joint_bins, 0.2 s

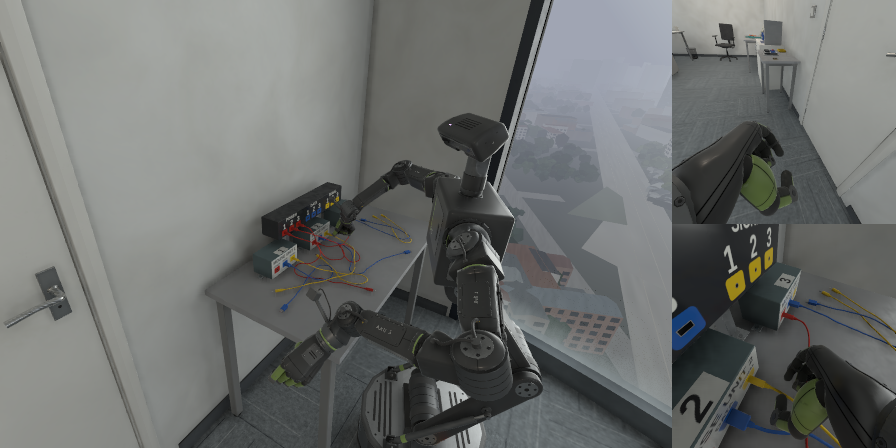R joints 76 66 -108 97 -132 75 -11, 464 -470 788, 45 3 -89, -37 -91 -21, 11, tips 17 28 106, 18 65 108, 7 44 74, -10 40 66, -21 39 60. L joints 45 84 -67 122 20 -63 144, 477 426 912, 60 -22 -77, -34 -94 0, 12, tips 17 -28 106, 18 -66 108, 7 -44 74, -10 -41 66, -21 -39 60. Torso joints 409. Base. Camera 288 983 1609, 11 -88 -46, -99 -15 5

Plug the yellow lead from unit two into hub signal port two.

142 139 133 151 131 155 123 30 128 128 128 128 128 128 128 128 128 128 128 128 128 128 128 128 128 128 128 128 128 128 31 128 128 128 128 128 128 128 128 128 128 128 128 128 128 128 128 128 128 128
